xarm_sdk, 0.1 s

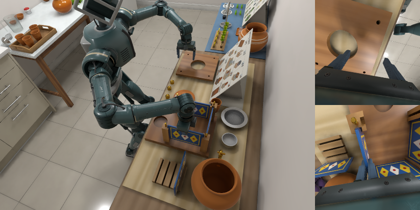R 466 -439 158, 0 0 -100, 24 97 0, 6. L 456 204 84, 1 0 -100, -97 23 -1, 96. Base. Camera 468 -919 955, -14 62 -78, 99 11 -9
right.set_servo_cartesian([466.5, -439.1, 158.5, 180.0, -0.1, 166.2])
right.set_gripper_position(43)
left.set_servo_cartesian([455.9, 203.6, 84.5, -179.5, -0.1, -103.5])
left.set_gripper_position(743)
base.move(0.0, 0.0, 0.0)

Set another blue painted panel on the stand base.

right.set_servo_cartesian([466.6, -438.9, 137.2, 179.9, 0.0, 166.2])
right.set_gripper_position(0)
left.set_servo_cartesian([455.7, 203.4, 84.6, -179.5, -0.1, -103.5])
base.move(-0.1, -0.2, 0.0)
